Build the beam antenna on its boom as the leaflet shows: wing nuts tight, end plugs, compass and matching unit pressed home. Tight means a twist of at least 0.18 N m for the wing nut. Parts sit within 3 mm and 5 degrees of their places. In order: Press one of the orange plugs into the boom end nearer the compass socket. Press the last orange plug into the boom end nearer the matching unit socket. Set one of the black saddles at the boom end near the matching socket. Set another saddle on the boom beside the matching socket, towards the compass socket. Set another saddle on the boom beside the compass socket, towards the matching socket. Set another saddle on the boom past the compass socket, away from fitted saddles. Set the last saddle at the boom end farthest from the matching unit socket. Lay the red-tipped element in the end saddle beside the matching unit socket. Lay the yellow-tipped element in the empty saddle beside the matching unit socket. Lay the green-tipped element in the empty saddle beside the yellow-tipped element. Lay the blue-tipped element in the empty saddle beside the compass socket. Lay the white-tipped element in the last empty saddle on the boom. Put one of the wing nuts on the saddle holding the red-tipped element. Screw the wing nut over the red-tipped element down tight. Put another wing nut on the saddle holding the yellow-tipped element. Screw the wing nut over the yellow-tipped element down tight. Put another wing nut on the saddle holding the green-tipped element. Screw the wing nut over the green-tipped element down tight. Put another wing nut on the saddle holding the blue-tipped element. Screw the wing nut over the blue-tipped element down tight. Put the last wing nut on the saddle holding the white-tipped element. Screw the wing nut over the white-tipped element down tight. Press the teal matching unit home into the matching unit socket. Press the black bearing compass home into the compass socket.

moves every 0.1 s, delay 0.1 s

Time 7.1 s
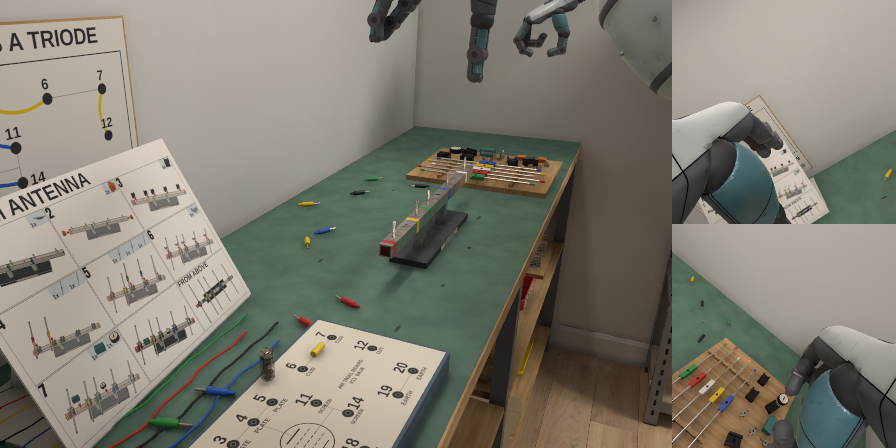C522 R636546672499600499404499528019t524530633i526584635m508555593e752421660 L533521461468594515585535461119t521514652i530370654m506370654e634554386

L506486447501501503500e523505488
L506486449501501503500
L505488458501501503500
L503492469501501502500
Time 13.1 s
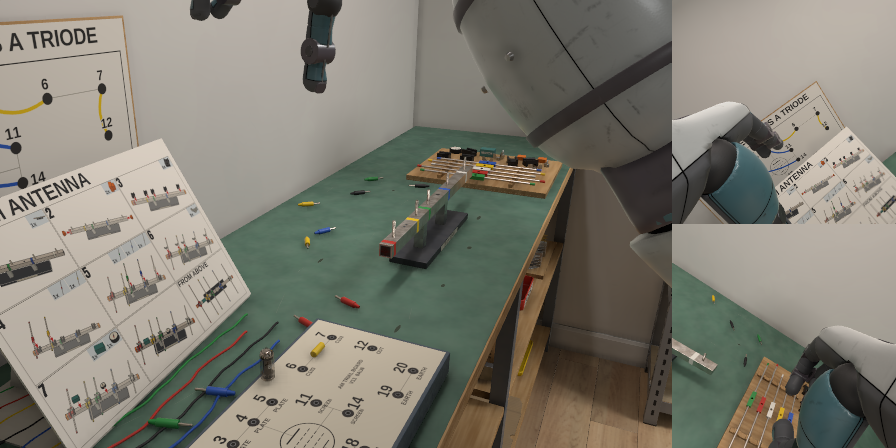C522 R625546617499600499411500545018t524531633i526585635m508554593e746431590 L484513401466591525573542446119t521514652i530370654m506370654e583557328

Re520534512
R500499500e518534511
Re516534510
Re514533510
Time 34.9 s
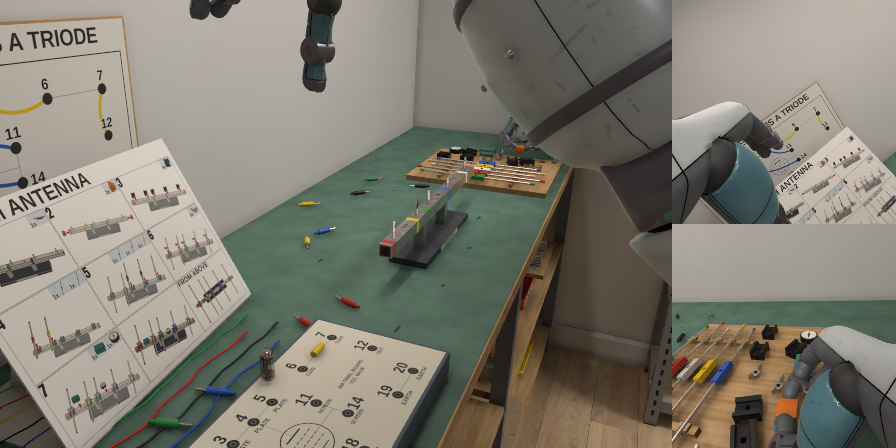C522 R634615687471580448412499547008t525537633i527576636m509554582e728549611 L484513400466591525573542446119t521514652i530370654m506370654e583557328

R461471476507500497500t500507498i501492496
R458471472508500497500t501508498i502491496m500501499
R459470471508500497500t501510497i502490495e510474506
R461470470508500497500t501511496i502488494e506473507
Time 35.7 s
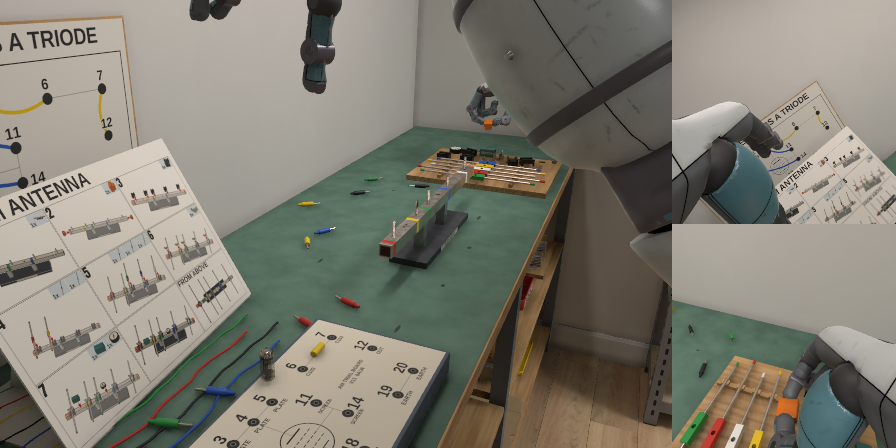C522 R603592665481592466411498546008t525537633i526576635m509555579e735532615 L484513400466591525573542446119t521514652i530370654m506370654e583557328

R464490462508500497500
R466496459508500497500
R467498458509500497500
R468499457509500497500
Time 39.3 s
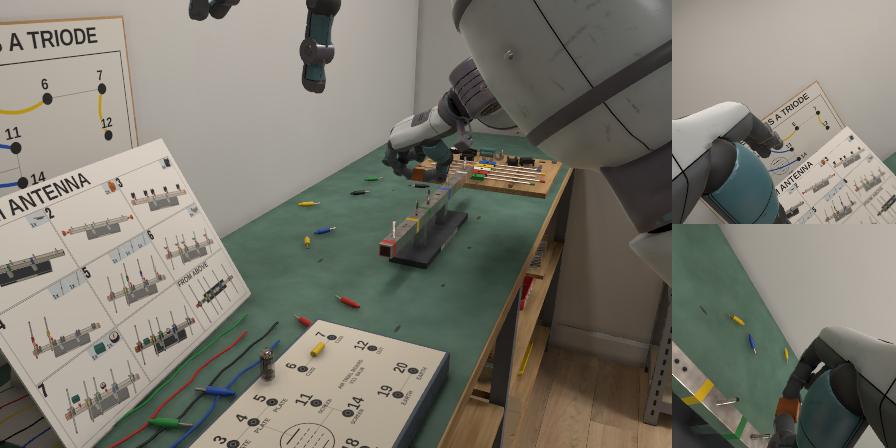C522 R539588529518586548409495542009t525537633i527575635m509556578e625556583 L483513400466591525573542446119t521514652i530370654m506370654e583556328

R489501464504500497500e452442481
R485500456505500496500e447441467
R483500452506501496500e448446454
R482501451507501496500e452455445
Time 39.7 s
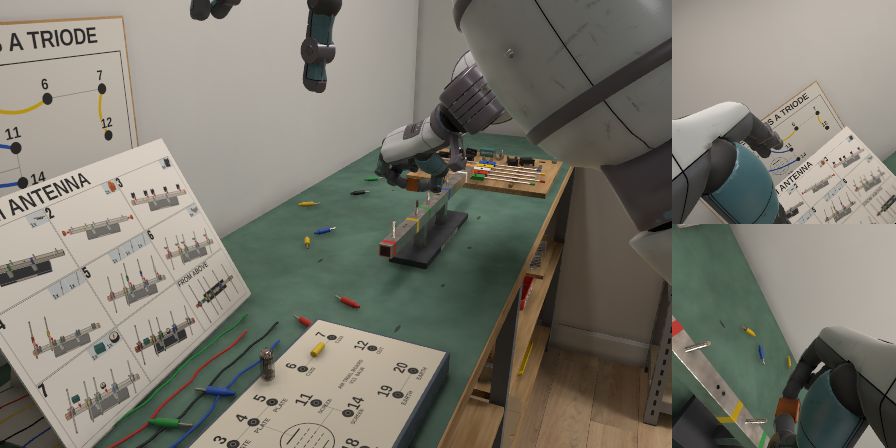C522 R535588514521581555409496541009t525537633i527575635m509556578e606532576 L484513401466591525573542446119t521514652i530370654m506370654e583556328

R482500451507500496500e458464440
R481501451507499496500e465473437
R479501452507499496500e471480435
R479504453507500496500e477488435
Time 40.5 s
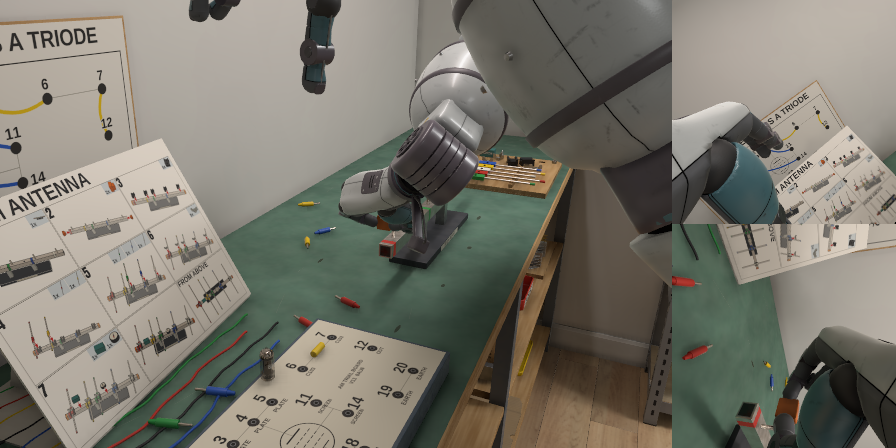C522 R520593478530564571409497541009t525537633i526575635m509556578e580516525 L483513400466591525573542446119t521514652i530370654m506370654e583556328

R499517499502499500500e502517494
R502510504
R501503504t502509497i502491496
Rt501505498i501494497
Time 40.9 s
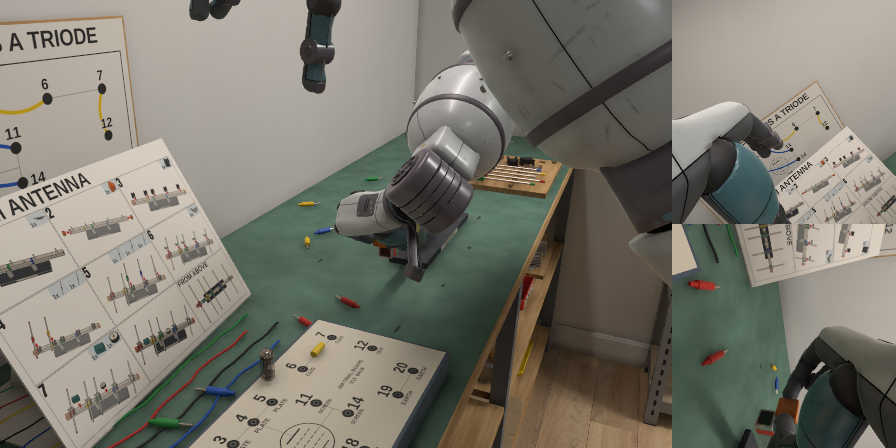C522 R519598477530562573409496541009t525537633i526575635m509556578e580522519 L483513401466591525573542446119t521514652i530370654m506370654e583557328

hold
hold
R500508500t501507498i501493497e502510500
R499516500i501492496e504519499
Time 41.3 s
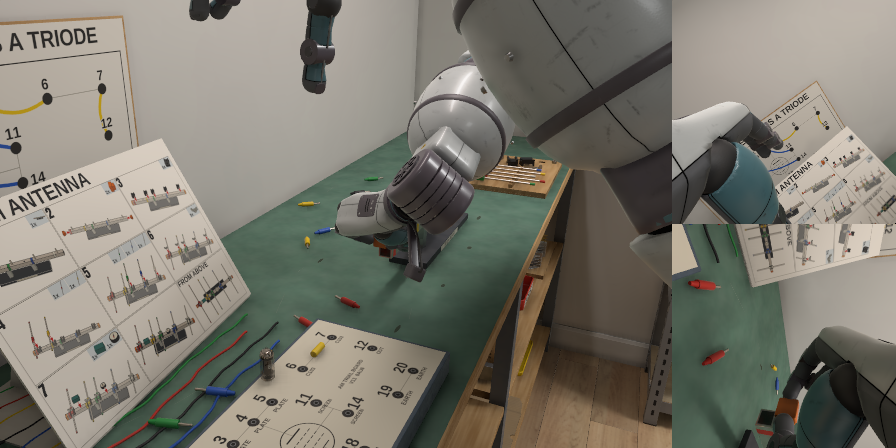C522 R519599477530562573409496541009t526536633i526576635m509556578e581522520 L483513400466591525573542446119t521514652i530370654m506370654e583557328

R500521500t501509497i502491496e505524499
R499517500t501508497e505521500
R501511502
R502504503
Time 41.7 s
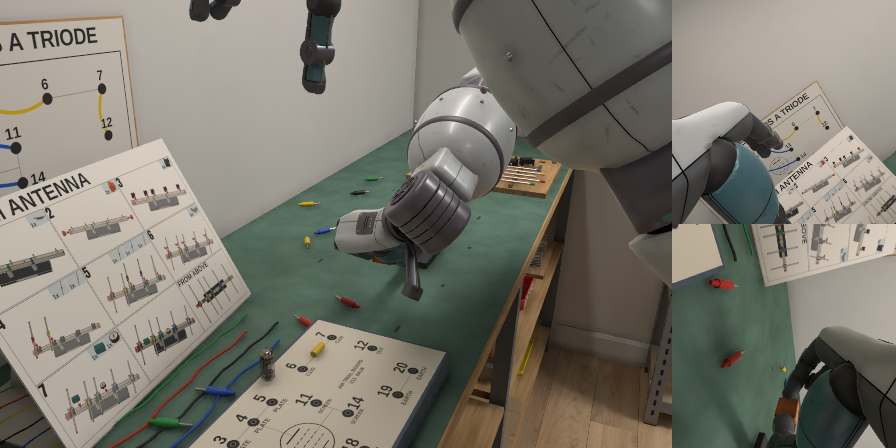C522 R519606477530562573409497541009t526536633i527575635m509556578e582530519 L483513400466591525573542446119t521514652i530370654m506370654e583557328

R502500504
R502500505
R501501505
R501501504
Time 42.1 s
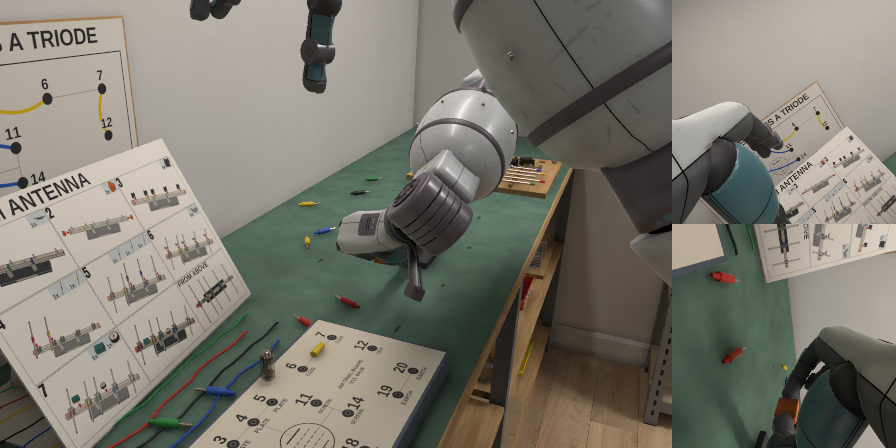C522 R520606479530562573409496541009t526536633i527575635m509556578e583531521 L484513400466591525573542446119t521514652i530370654m506370654e583557328

R500501503
R500501503
R501501504499499499500
R503500505499498499500
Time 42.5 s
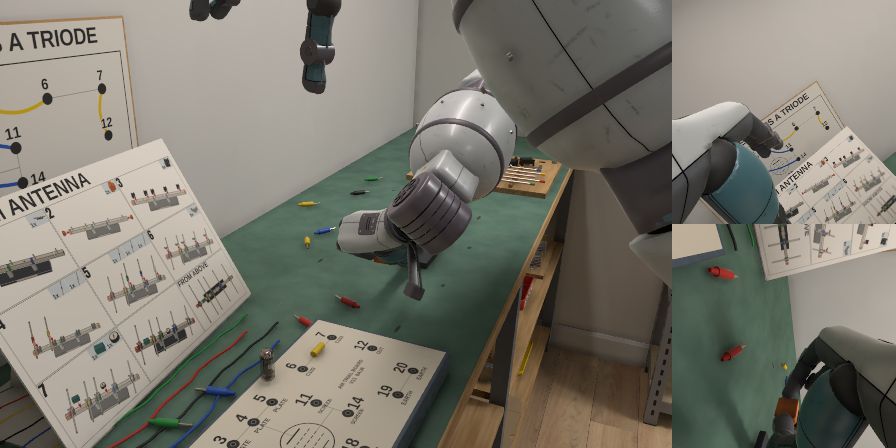C522 R520607480530562573409497540009t526536633i527575635m509556578e583531522 L483513400466591525573542446119t521514652i530370654m506370654e583557328

R504500505500498499500e503503510
R504501506500498499500t500510497i501490495e503506510
R505502507t500512496i501488494
R504500507t501513495i502486493
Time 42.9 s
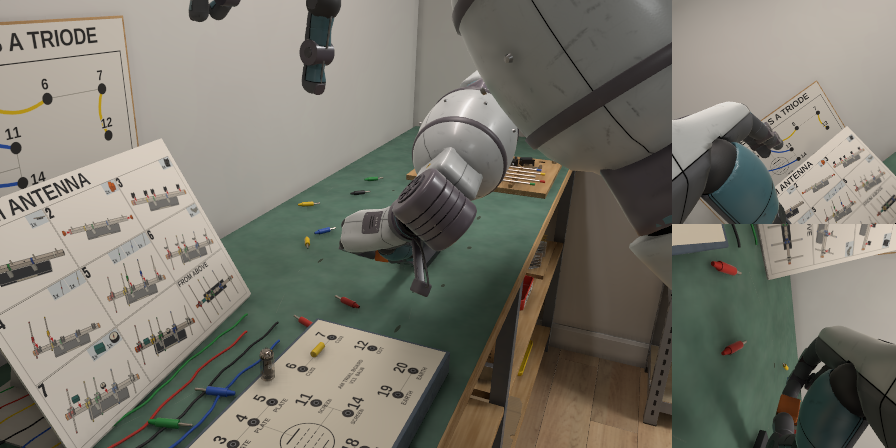C522 R521607482528562573407498537008t526537632i527575635m509556578e584532526 L483513400466591525573542446119t521514652i530370654m506370654e583557328

R503500506t502515494i503485493
Rt501517494i503483492
R502502503
hold
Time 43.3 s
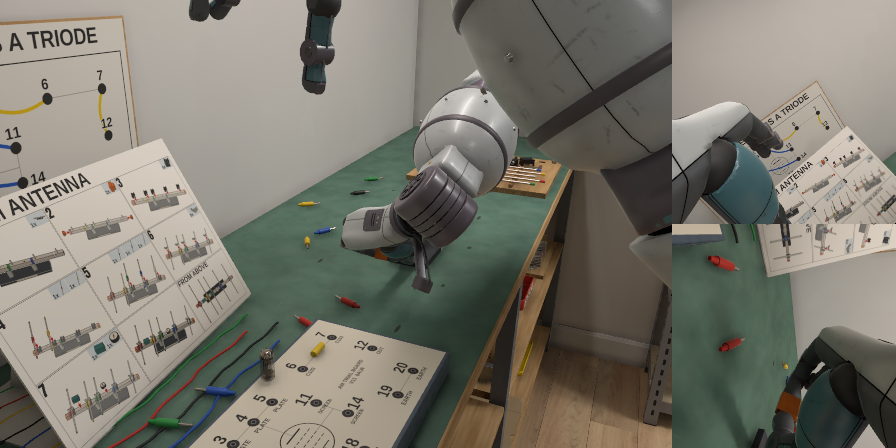C522 R521607483528562573407498538008t527538632i527575634m509556578e584532528 L483513400466591525573542446119t521514652i530370654m506370654e583557328

Ri503482491
hold
R502501502
R500501499
R497501494
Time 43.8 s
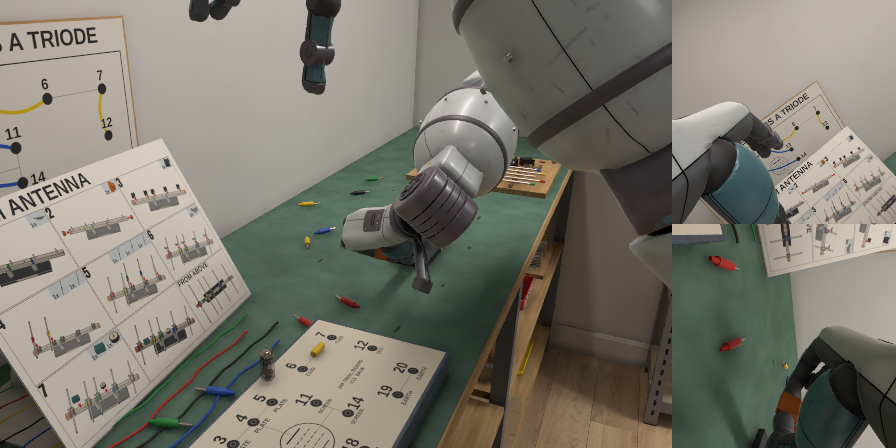C522 R521607483529562573407498538008t527538632i527575634m509556578e584533527 L483513400466591525573542446119t521514652i530370654m506370654e583557328

R495500490
R494497487t501516494i503484492
R496490490t501512496i502487494m500500499
R498484493t501507497i502491496e495484496
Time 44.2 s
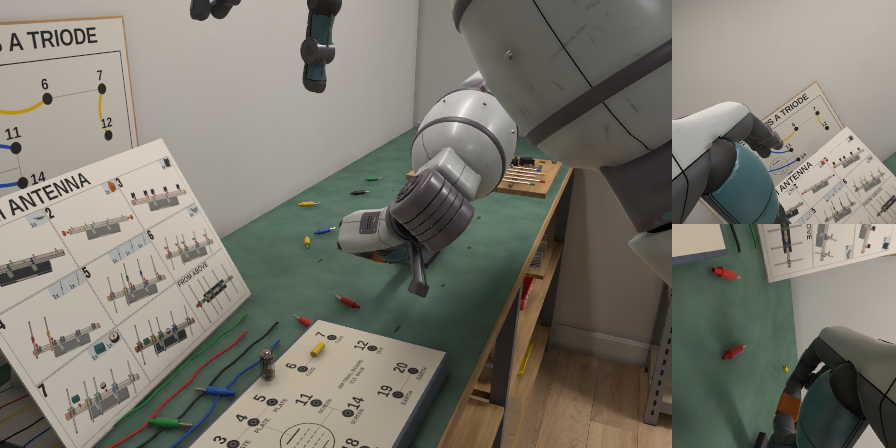C522 R520606479529562573407498538008t526538633i527575635m509556578e584533523 L484513401466591525573542446119t521514652i530370654m506370654e583557328

R499481498i502492496e494477498
R499482498t501508497i502491496m500500501e495479498
R499489499e498488499
Ri501492496
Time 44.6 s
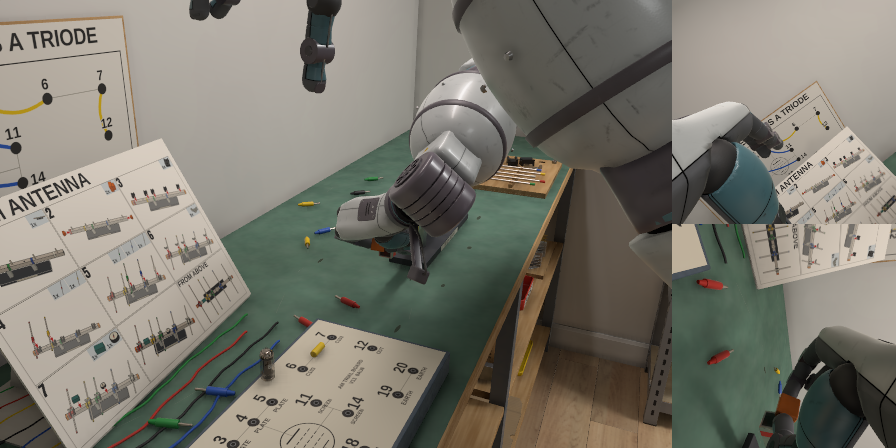C522 R519599477528562573407498537009t526536633i527575635m509556577e582526522 L484513400466591525573542446119t521514652i530370654m506370654e583557328

hold
hold
R503501506t501507498i501493497
R506501512t501505499i501494498
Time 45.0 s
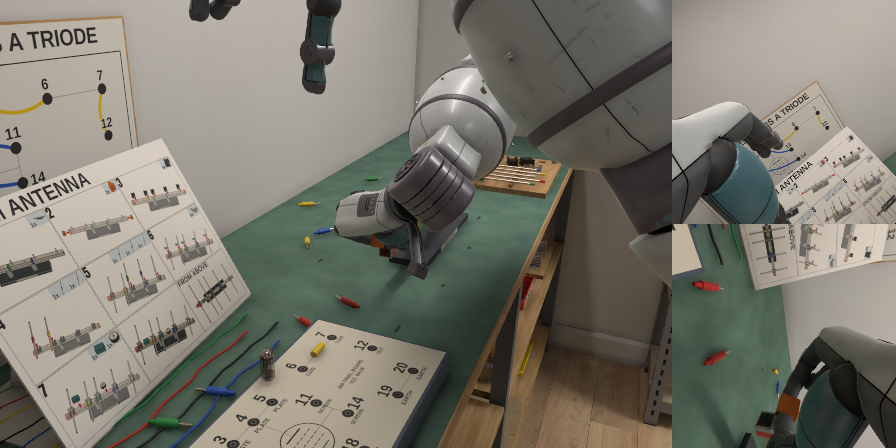C522 R519599477529562573407498538009t526536633i527575635m509556578e581525522 L483513400466591525573542446119t521514652i530370654m506370654e583557328

R508502516t500504499i500495498e502497516
R507502514t500504499i501496498e501496514
R504503509e501499508
R501505502t500503499i501497499m500499501e501505503
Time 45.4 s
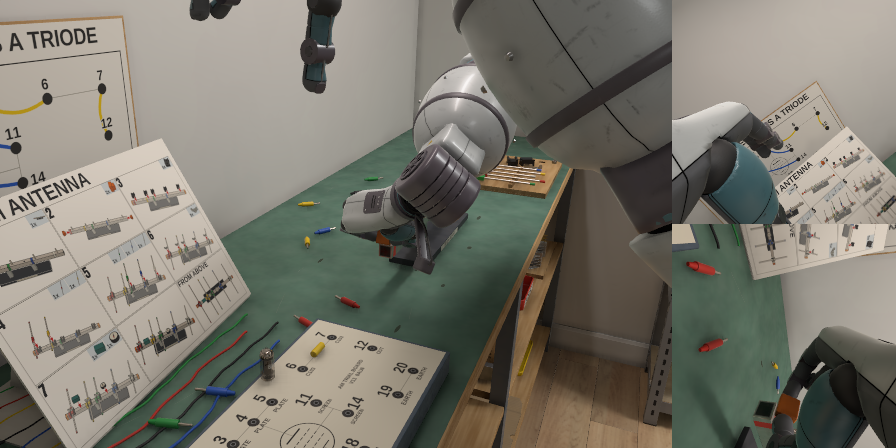C522 R521599483528562573407498537010t526536634i527575635m509556578e582524528 L484513401466591525573542446119t521514652i530370654m506370654e583557328

R499503498499500500500i500497499m500499502e502507501
R499503497498500501500e503510503
R499501499497500502500m500500502e504510505
R500503499497500502500m500500502e504512506
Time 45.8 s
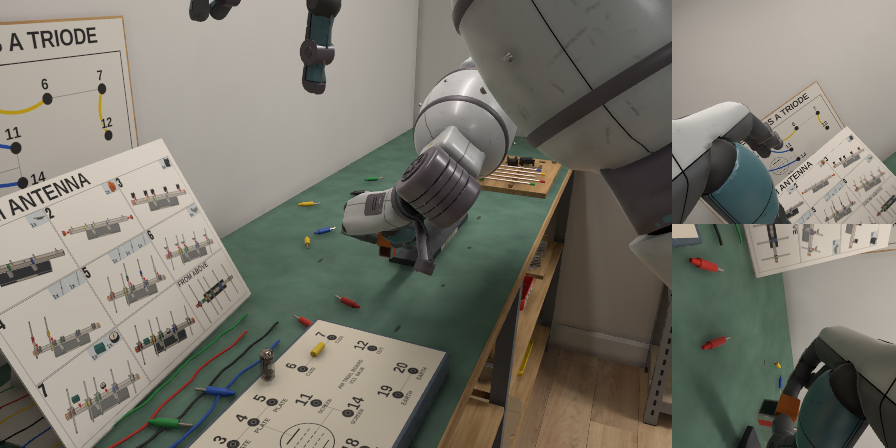C522 R521600483528563572407498537010t526536634i526576635m509555580e583526529 L483513400466591525573542446119t521514652i530370654m506370654e583557328

R499504499497500501500e504511506
R499504499498500501500e503510504
R499502500t500504498i501496498m500500499
Rt500503499
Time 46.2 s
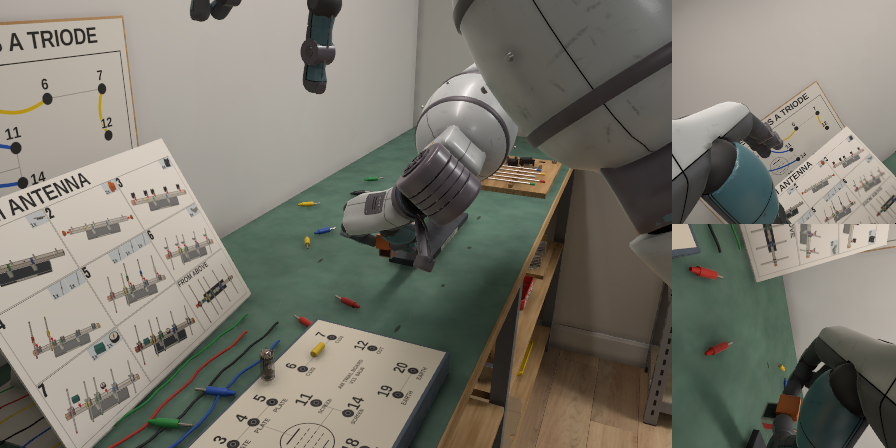C522 R521602482527567569407498538010t526536633i526576635m508555582e584531531 L484513400466591525573542446119t521514652i530370654m506370654e583557328

R499500498i500497499
R498500496t500502499i500498499m500500501
R497500494499500500500
R497502493m500499502
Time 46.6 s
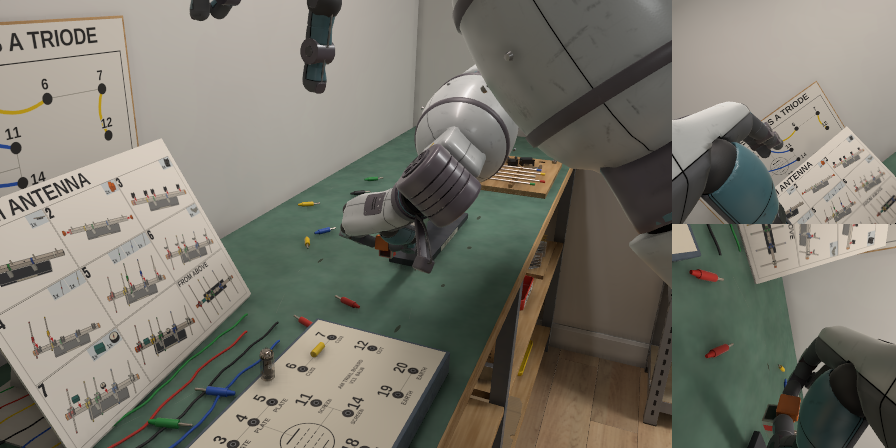C522 R520602481527567569407498538010t525536633i526576635m509555581e584531530 L484513401466591525573542446119t521514652i530370654m506370654e583557328

R498506495
R500511498e503512497
R500512501e505516499
R501511502e505516500
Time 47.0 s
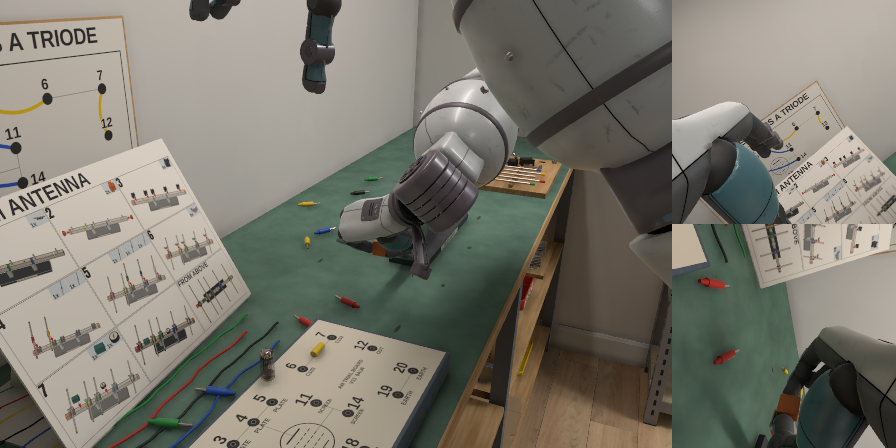C522 R520604479527567569407498538009t525536633i526576635m509554583e585534528 L483513400466591525573542446119t521514652i530370654m506370654e583557328

R500506502e503509501
hold
hold
hold
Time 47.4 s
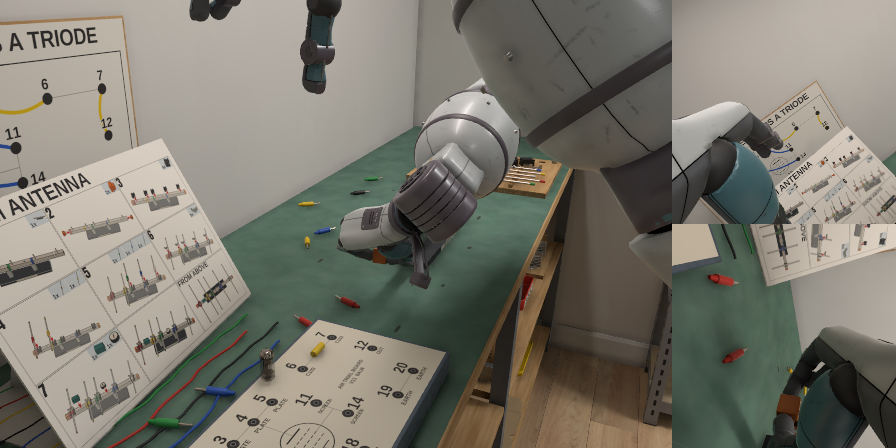C522 R520607480527567569407498538009t525536633i526576635m509554583e586538528 L483513400466591525573542446119t521514652i530370654m506370654e583557328

hold
R500501499504500498500t500503499i500496499m500500501e496492491
R500501499508500496500t500504499i501495498m500501499e491483481
R500501498510500495500m500501498e490478476
R500500499510500495500t501506498i501494497m500501497e491480477
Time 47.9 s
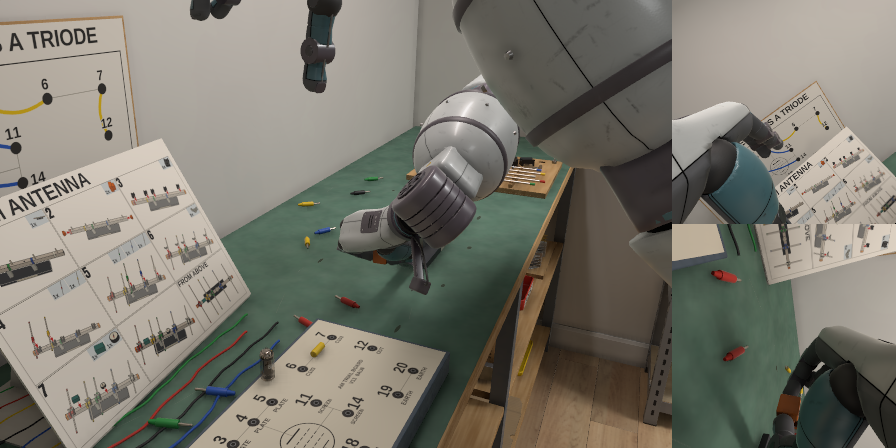C522 R520607480528563572407498538009t525536633i526576635m508555583e584535525 L484513401466591525573542446119t521514652i530370654m506370654e583557328

R501500500509500496500i501493497m500500497e493483479
R501500501507500497500t501508497m500500498e495487482
R500499501504500498500t501509497i502492497
Rt501510496i502491496
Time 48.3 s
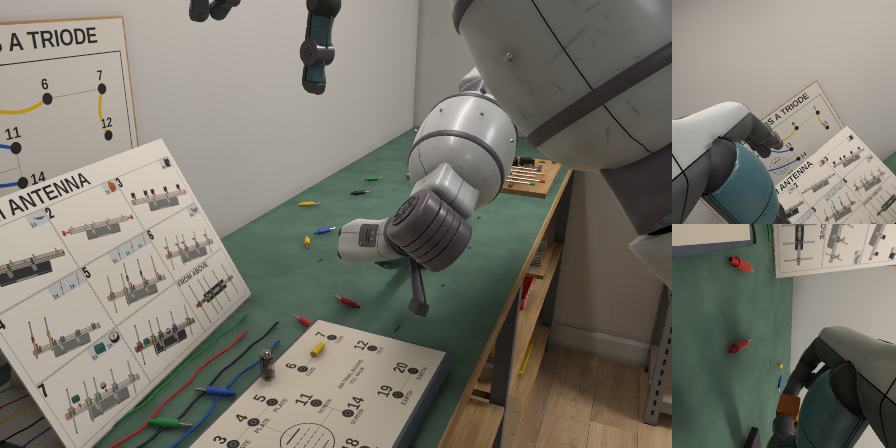C522 R520607480532551580407499537009t526536633i527575635m509555579e581528516 L483513400466591525573542446119t521514652i530370654m506370654e583557328

Rt500506498i501494498m500501499
Rt500504499i500496499
hold
hold
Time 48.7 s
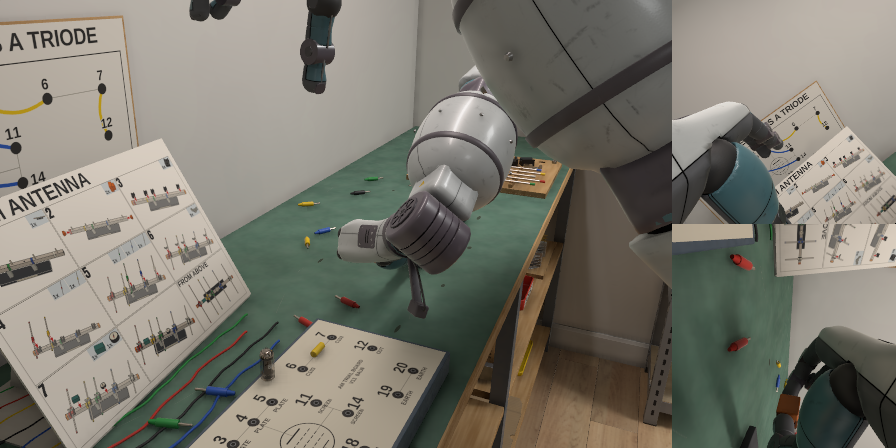C522 R520607480532550581407499537009t525536633i527576636m509556579e581527515 L483513400466591525573542446119t521514652i530370654m506370654e583557328

R501500501i501496498
R501500503
R501500503
R501500503
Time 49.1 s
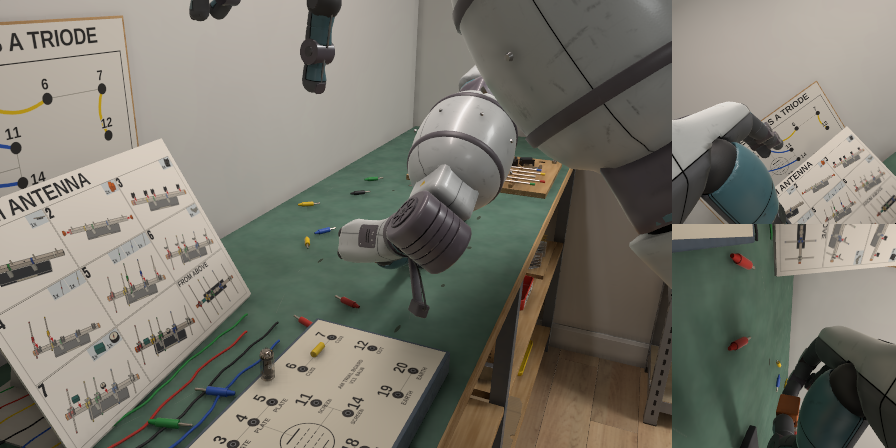C522 R521607481532550581407499537010t525536633i527576636m509556578e581527515 L483513400466591525573542446119t521514652i530370654m506370654e583557328

R501500503
R501500503
hold
hold
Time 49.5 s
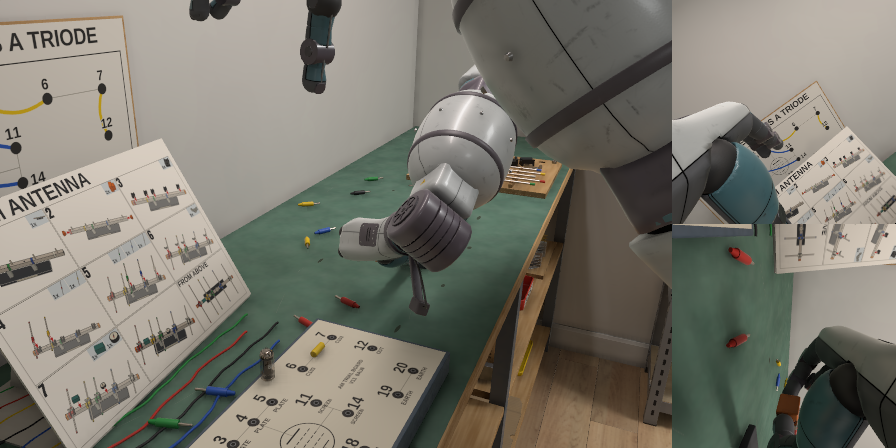C522 R521607482532550581407499537010t525536633i527576635m509556578e581527517 L483513400466591525573542446119t521514652i530370654m506370654e583557328

Rt501506498i501494497m500499501e499496499
Rt501509497i501491496
R501500501t502511496i502489495
R501500502t502513495i502487494
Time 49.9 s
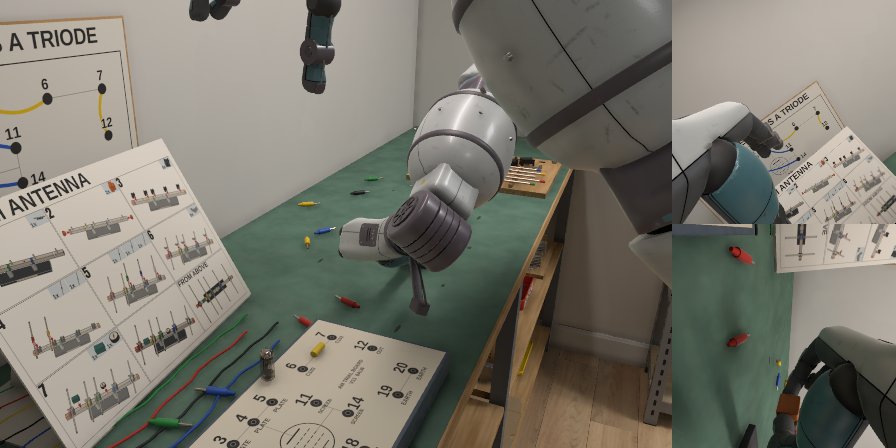C522 R521607482532550581407499537009t525537633i527576635m509556579e581526516 L483513400466591525573542446119t521514652i530370654m506370654e583557328

R501499503t502514494i503485493
R501500503t502516493i503484492m500500499
Rt501518492i503482491
R501500502
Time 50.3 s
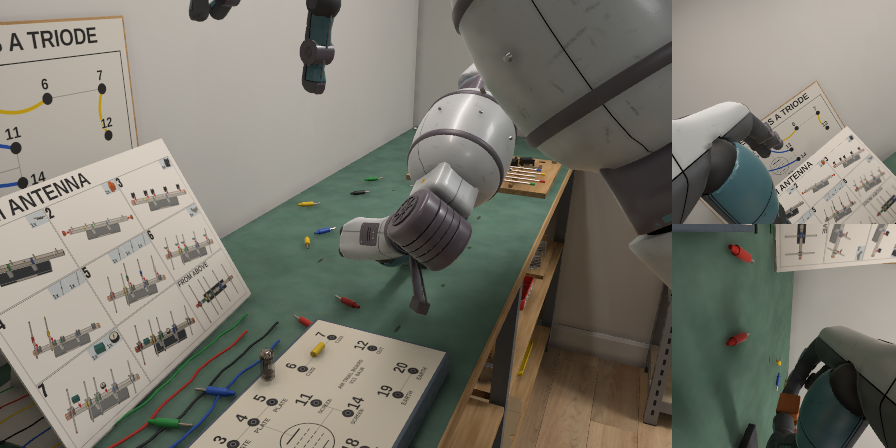C522 R521607482532550581407499537008t526538633i528575635m509555579e581526517 L483513400466591525573542446119t521514652i530370654m506370654e583557328

hold
hold
R501500503
R502500504
R502500505
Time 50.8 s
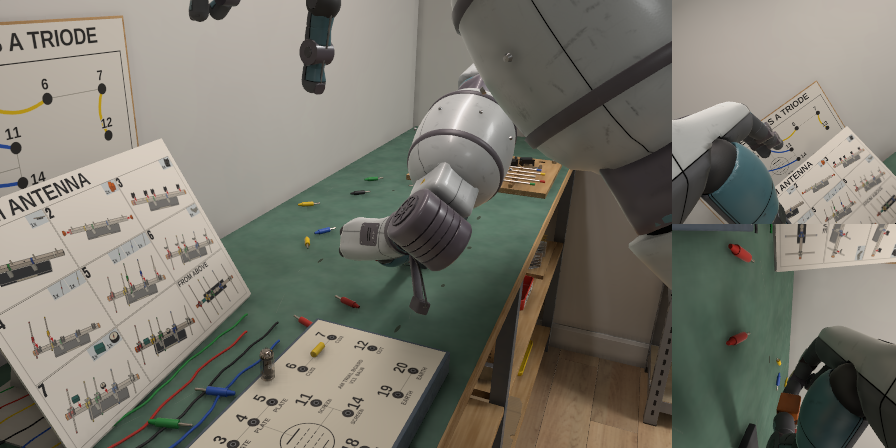C522 R521607482532550581407499537007t526538632i526575635m509555578e581526517 L483513400466591525573542446119t521514652i530370654m506370654e583557328

R502500506
hold
hold
hold
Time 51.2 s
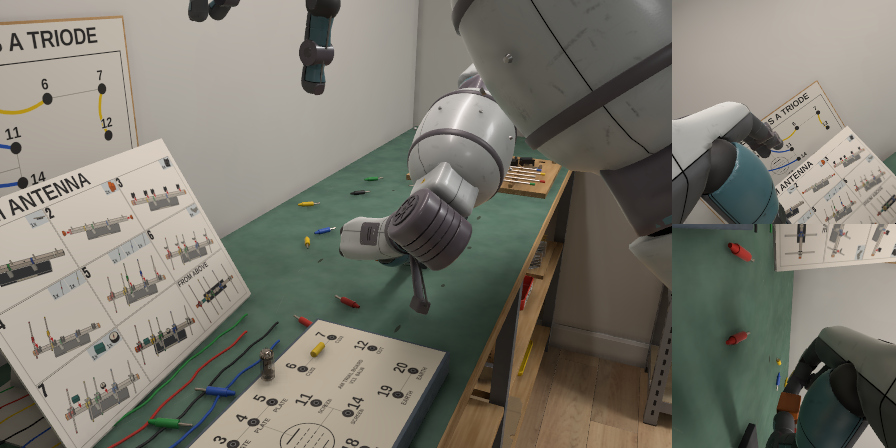C522 R521607483532550581407499537007t527538632i526576635m509555578e581526518 L483513400466591525573542446119t521514652i530370654m506370654e583557328

R501500503
R500500501t501516494
R500500500
R499500500
hold
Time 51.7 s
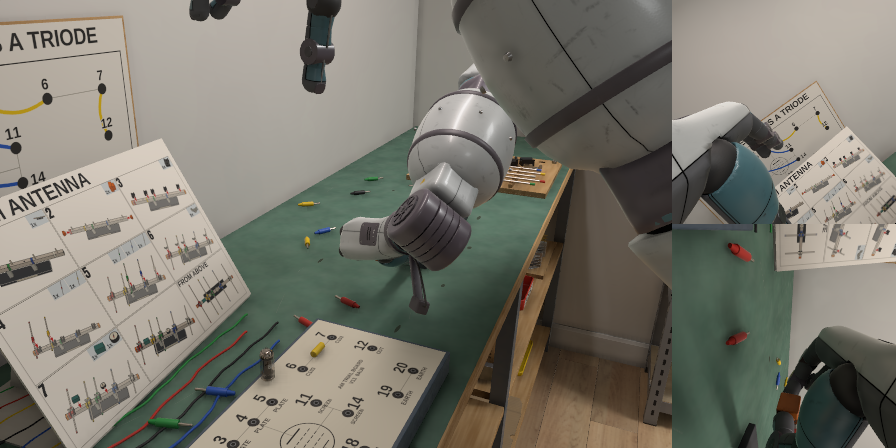C522 R521607482532550580407499538007t527538632i527575635m509555578e581526517 L483513401466591525573542446119t521514652i530370654m506370654e583557328

R498501501
R499501502t500515494i503483491
R500500503t500512495i502487493m500501500
R500500504t501515494i503485492
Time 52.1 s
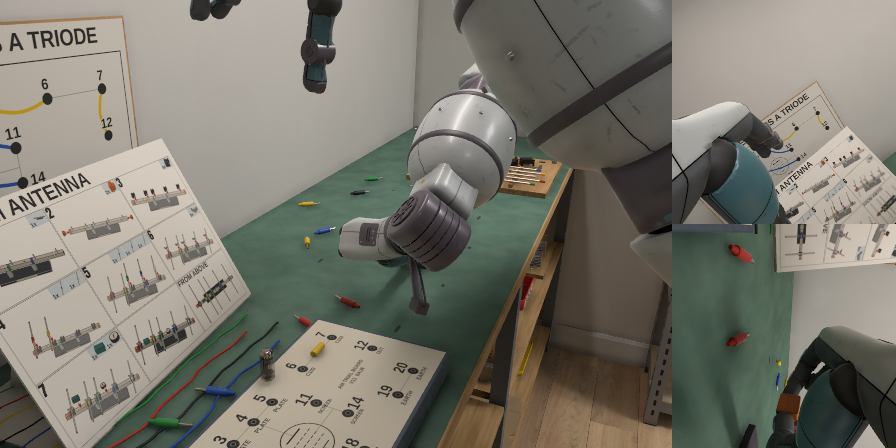C522 R521607482532550581407499537007t526537632i527575635m509555578e581526517 L484513400466591525573542446119t521514652i530370654m506370654e583557328

R501500504t501517493i503483491
R501500504t501518493
hold
hold
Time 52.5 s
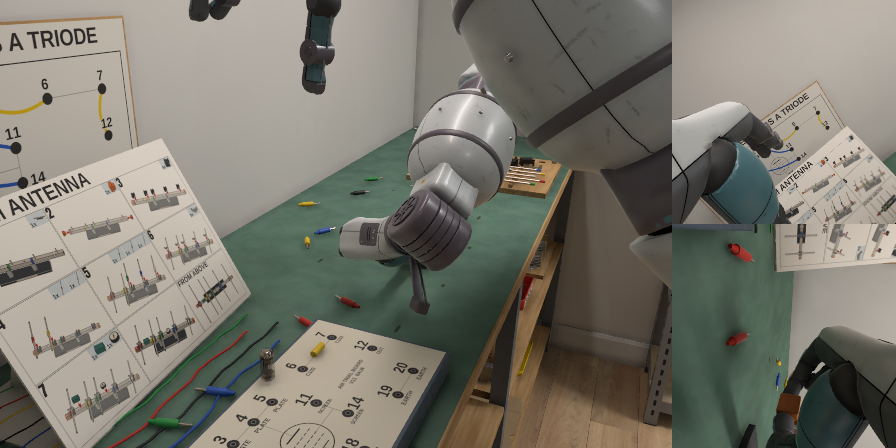C522 R521607483532550581407499537008t526537632i527575635m509556578e581526517 L483513400466591525573542446119t521514652i530370654m506370654e583557328

R501500504
R502500505
R503500506
R503500507
R503500508
hold
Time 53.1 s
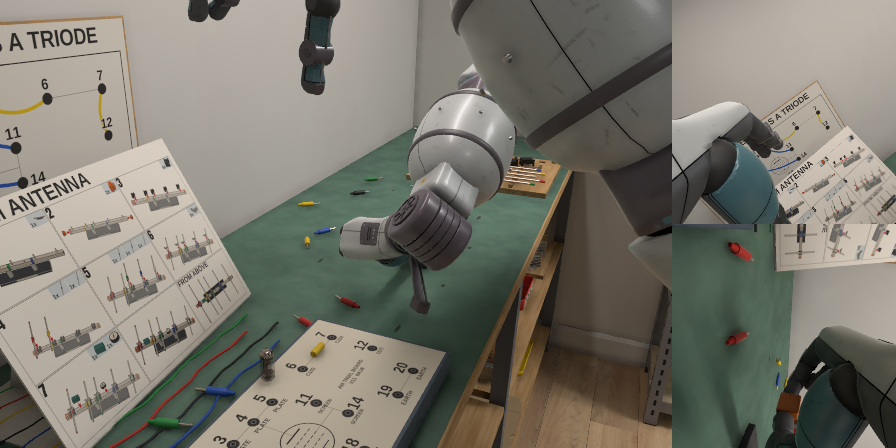C522 R521607483532550581407499537008t527538631i527575635m509556578e581526518 L483513400466591525573542446119t521514652i530370654m506370654e583557328

hold
R503501507
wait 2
R501500504t500516495i504482491
R500500501
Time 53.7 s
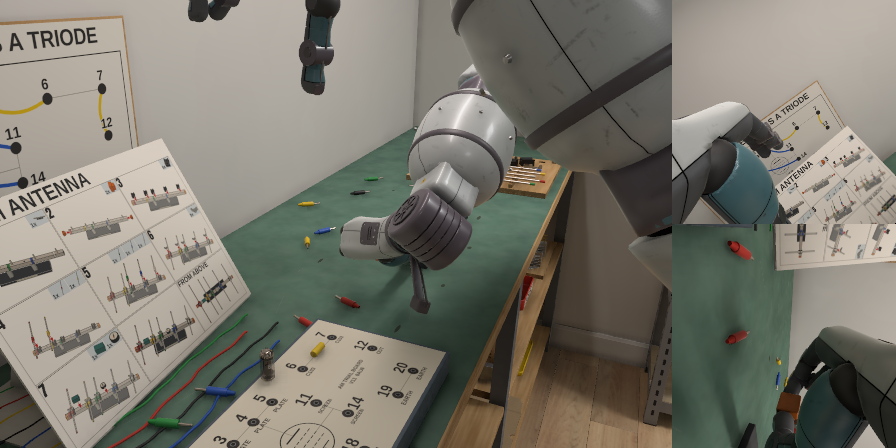C522 R521607483532550581407499537008t527538631i527575635m509556578e581526518 L483513400466591525573542446119t521514652i530370654m506370654e583557328

R499500499
R498501497
R497502499
R497501500i496485491
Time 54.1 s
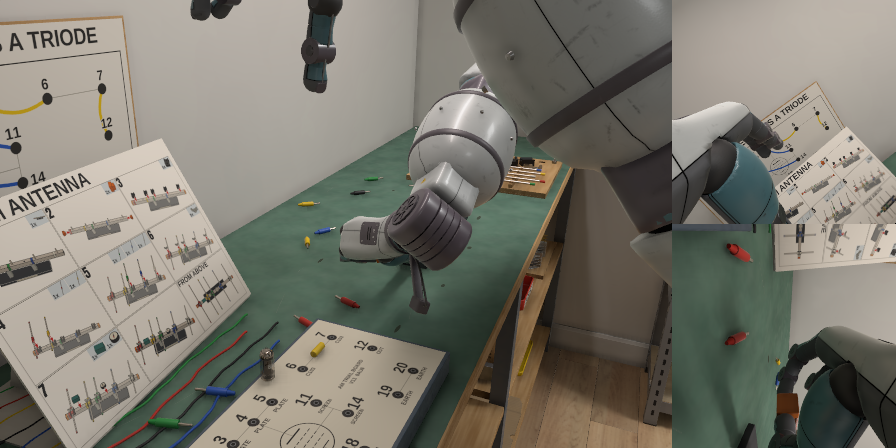C522 R521606482532550581407499538007t524537632i534573635m509556578e581527517 L484513401466591525573542446119t521514652i530370654m506370654e583557328

Rt504512496i495488493m500500499
Rt504508498i495492495
Rt504507498i498492496
Rt503508497i500493496
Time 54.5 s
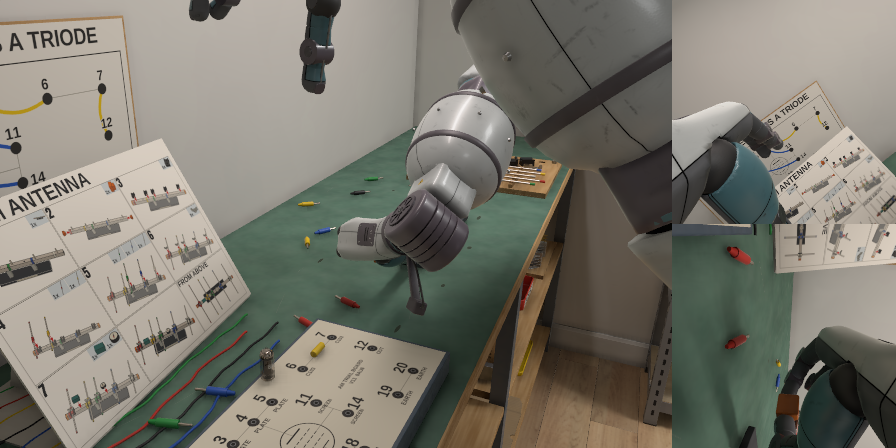C522 R520607482532550581407499537009t525536633i528574635m509556578e581527516 L483513401466591525573542446119t521514652i530370654m506370654e583557328

Ri501493497m500500501
hold
hold
R500500499498500501500e502504504
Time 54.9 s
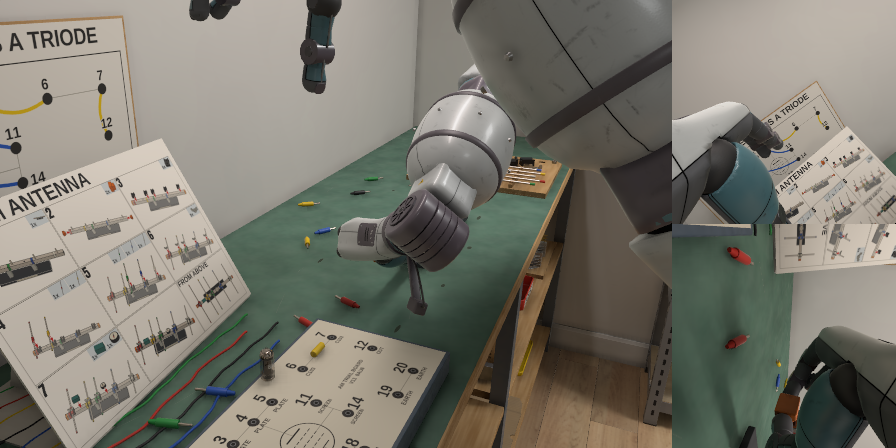C522 R520607482532550581407499537008t527537633i527574634m509556578e581527516 L483513400466591525573542446119t521514652i530370654m506370654e583557328

R500500499497500502500t500509497i501492497e502506508
R501500501
R502501503
R501499504
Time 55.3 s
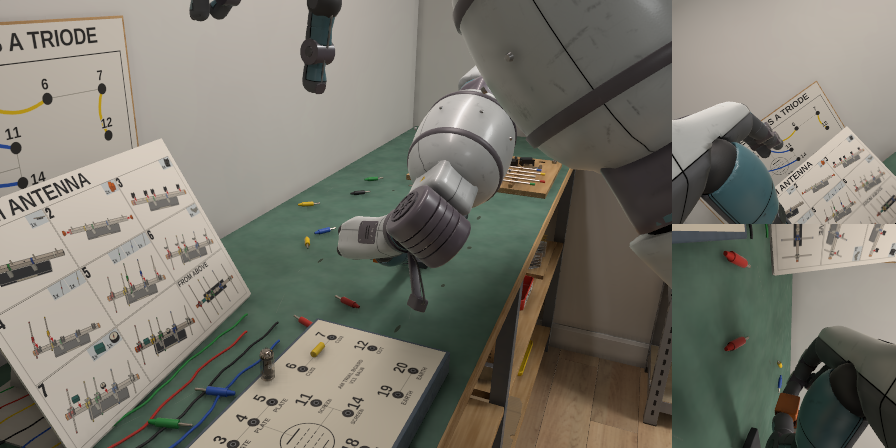C522 R520607482531553579407499537007t526537633i527574635m509556578e582528519 L484513400466591525573542446119t521514652i530370654m506370654e583557328

R502500503
Rt501510497i502490496
R501500502t501512496i502488494
Rt501514495i502486493
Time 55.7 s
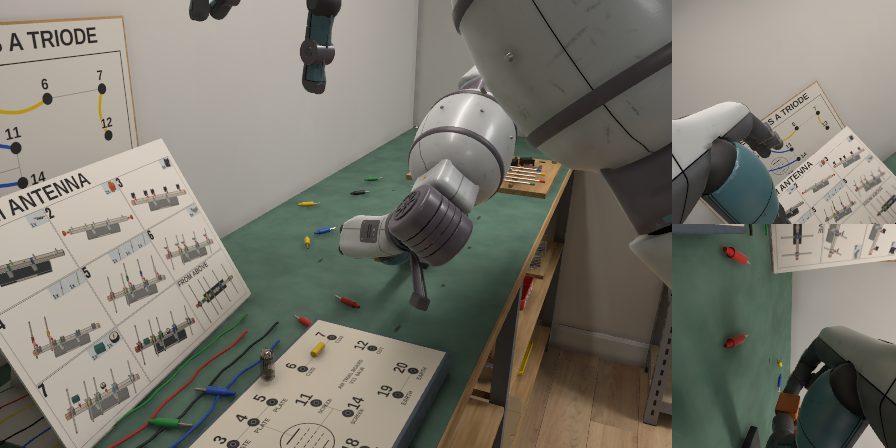C522 R521607482531553579407499537008t526537633i527575635m509556578e582528520 L483513400466591525573542446119t521514652i530370654m506370654e583557328

Rt501516494i503484492
Rt501518493i503483491
Rt502520492i504481490
hold
R501501503500499500500
R501501504500497500500e502502508
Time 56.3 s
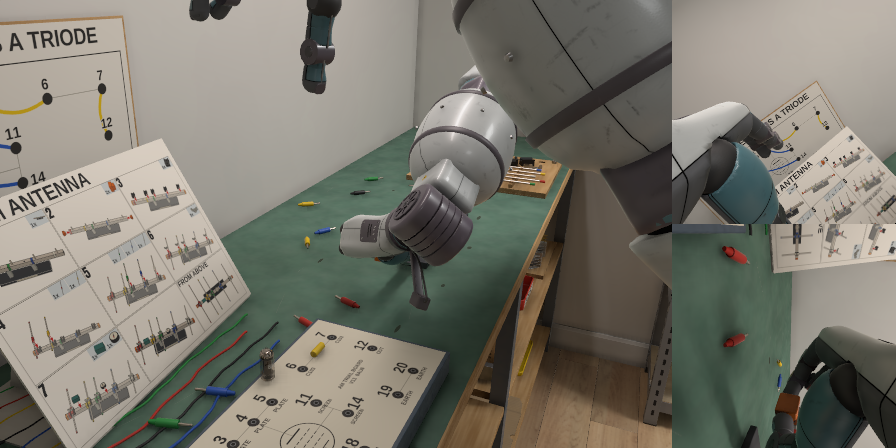C522 R521607483531553579407499537008t527537633i527575635m509556578e582528520 L484513400466591525573542446119t521514652i530370654m506370654e583557328

R502501505500496500500e503504511
R502501506500496500500e503505512
R502501506
hold
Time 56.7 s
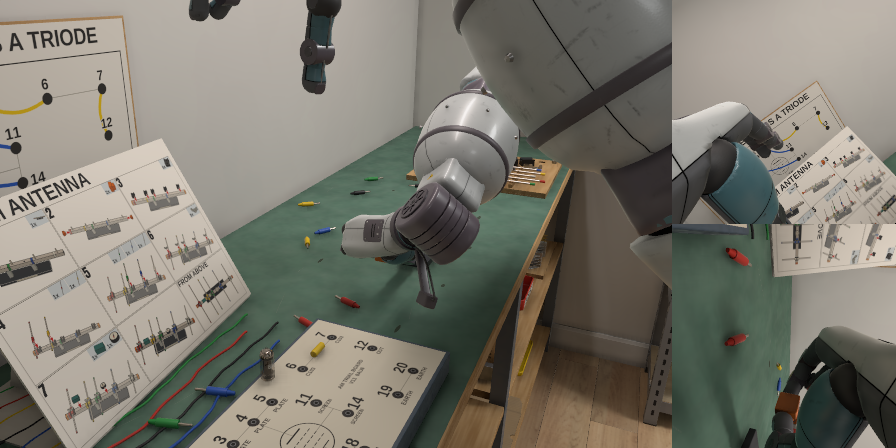C522 R521606483527553580406499533008t527538633i527575635m509556578e582529522 L483513400466591525573542446119t521514652i530370654m506370654e583557328

hold
R500501503500501500500
R498501500
R497501498500502500500
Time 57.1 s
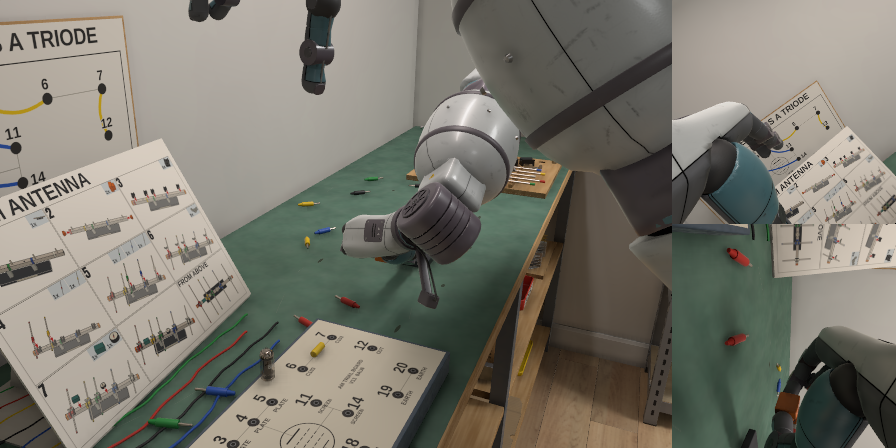C522 R521606483527553580406499533008t527538633i527575635m509556578e582530522 L483513400466591525573542446119t521514652i530370654m506370654e583557328

R497501498
hold
Rt500515494i503484491
R500500501t500511496i502488494m500500498
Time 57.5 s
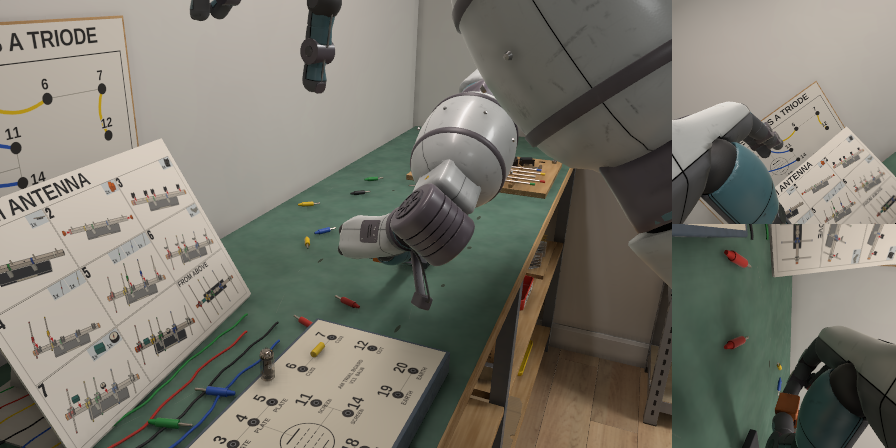C522 R520607482529553580406499535008t527538633i527575635m509556578e582530521 L483513401466591525573542446119t521514652i530370654m506370654e583557328

R501500503t500508497i502490495m500500499e499496501
R502500504
R502499503m500500501
R501500503t500511496i502488494
